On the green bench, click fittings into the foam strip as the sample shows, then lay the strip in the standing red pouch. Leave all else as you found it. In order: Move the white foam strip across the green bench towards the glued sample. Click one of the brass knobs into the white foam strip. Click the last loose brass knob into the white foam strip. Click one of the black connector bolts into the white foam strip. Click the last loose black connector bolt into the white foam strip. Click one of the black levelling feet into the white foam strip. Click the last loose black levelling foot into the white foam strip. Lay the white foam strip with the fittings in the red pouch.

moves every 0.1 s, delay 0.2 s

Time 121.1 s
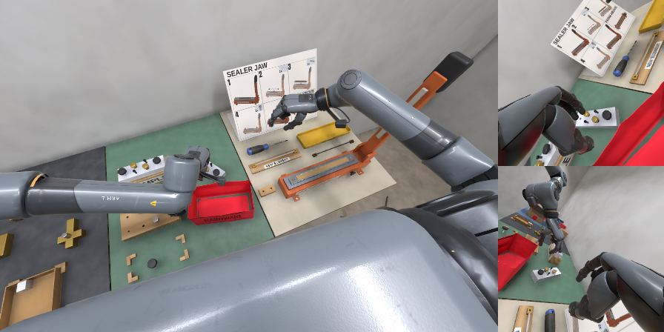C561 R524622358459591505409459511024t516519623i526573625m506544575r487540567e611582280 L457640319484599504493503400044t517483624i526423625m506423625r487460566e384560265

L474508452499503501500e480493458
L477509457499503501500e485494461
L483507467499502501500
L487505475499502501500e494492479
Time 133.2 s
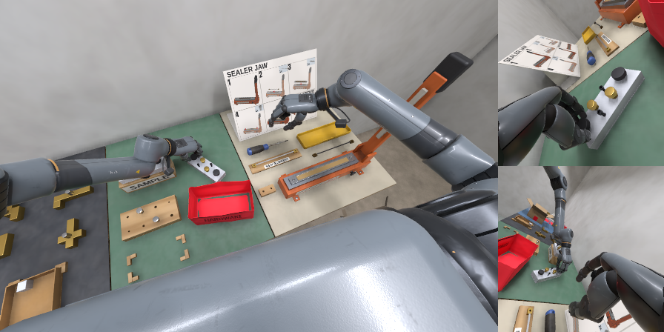C561 R524622357459591504409459510024t516519623i526573625m506544575r487540567e611581281 L442668356492598518422505438020t517471624i525434624m506436625r486457556e393567273

Lt500501500i500499500m500499500
Lt500501500i500499500m500499500
Lt500502500i500498500m500498500
Lt500502500i500498500m500498500
Lt500506500i500495500m500495500r500501502
L500500500t500510499i501490500m500490499r500501505
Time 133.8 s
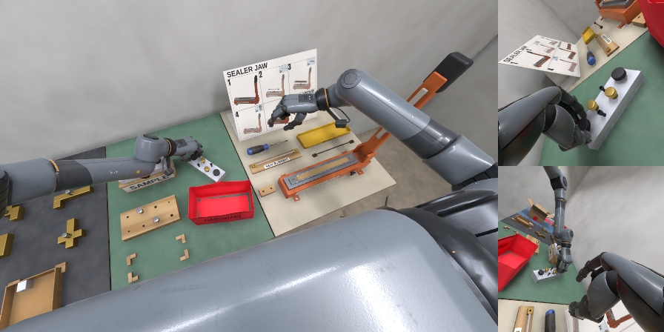C561 R524622357459591504409459510024t516519623i526573625m506544575r487540567e611581281 L442668356492598518422505438026t516474624i526431624m506433625r486457556e393567273

Lt500513499i501486500m500486499r500501505
Lt500515499i502483500m500484500r500501505
Lt500516500i502483500m500484500r500501505
Lt500513500i501488500m500488500r500501504
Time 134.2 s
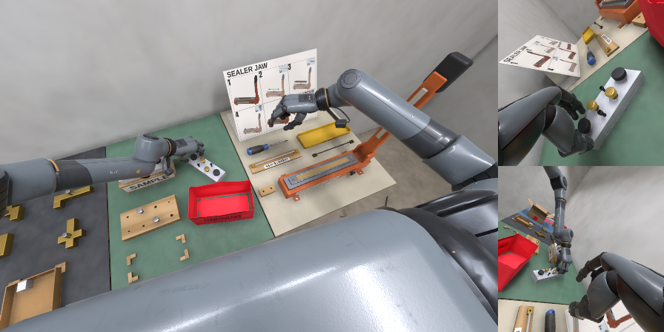C561 R524622357459591504409459510024t516519623i526573625m506544575r487540567e611581281 L442668356492598518422505438054t516488624i527416625m506418624r487459562e393567273

Li500495500r500501503
Li500501500
Li500501500
hold
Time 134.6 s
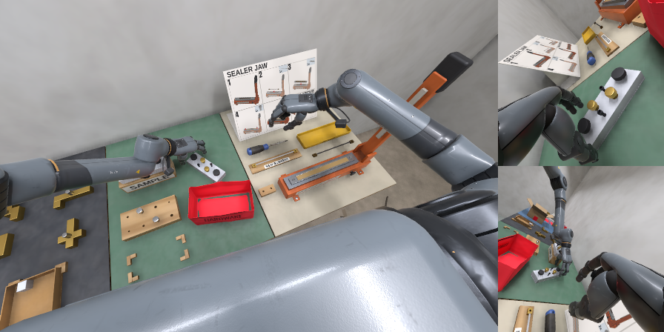C561 R524622357459591504409459510024t516519623i526573625m506544575r487540567e611581281 L442668356492598518422505438078t516501624i528406625m506406624r487460566e393567273

L500499500
L501493500
L503487498499498499500
L508485495496495498500
L515486492494492497500
L519491489493489496500
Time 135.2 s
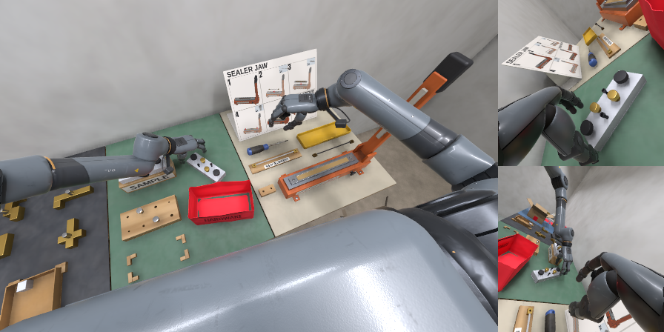C561 R524622357459591504409459510024t516519623i526573625m506544575r487540567e611581281 L443664356493598517423505436078t516501624i528406625m506406624r487460566e392562274

L521496487492487495500
L519498488493488496500
L515500491494491497500
L509503494496495498500
